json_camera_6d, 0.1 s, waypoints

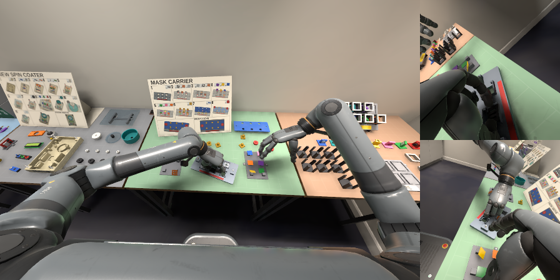R 266 67 553, -6 86 51, -97 -16 16, 96, tips 17 -13 122, 29 106 123, 6 107 125, -18 107 121. L 18 139 662, 1 62 78, -99 -13 11, 9, tips 17 -28 108, 25 -63 109, 6 -44 68, -13 -40 60. Base. Camera 618, 0 -62 -78
{"right": {"position": [0.266, 0.067, 0.553], "rotation": [-0.219, 0.486, -0.846, -0.974, -0.159, 0.161], "gripper": 0.096, "thumb": [0.017, -0.013, 0.122], "index": [0.029, 0.106, 0.123], "middle": [0.006, 0.107, 0.125], "ring": [-0.018, 0.107, 0.121]}, "left": {"position": [0.018, 0.139, 0.662], "rotation": [-0.171, 0.774, -0.610, -0.985, -0.131, 0.110], "gripper": 0.009, "thumb": [0.017, -0.028, 0.108], "index": [0.025, -0.063, 0.109], "middle": [0.006, -0.044, 0.068], "ring": [-0.013, -0.040, 0.060]}, "base": [0.000, 0.000, 0.000]}

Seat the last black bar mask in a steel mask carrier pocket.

{"right": {"position": [0.266, 0.067, 0.554], "rotation": [-0.219, 0.486, -0.846, -0.974, -0.159, 0.161], "gripper": 0.096, "thumb": [0.017, -0.013, 0.122], "index": [0.029, 0.106, 0.124], "middle": [0.006, 0.107, 0.125], "ring": [-0.018, 0.107, 0.121]}, "left": {"position": [0.018, 0.139, 0.662], "rotation": [-0.151, 0.776, -0.612, -0.988, -0.116, 0.098], "gripper": 0.000, "thumb": [0.018, -0.034, 0.106], "index": [0.025, -0.056, 0.107], "middle": [0.006, -0.044, 0.066], "ring": [-0.013, -0.041, 0.058]}, "base": [0.000, 0.000, 0.000]}
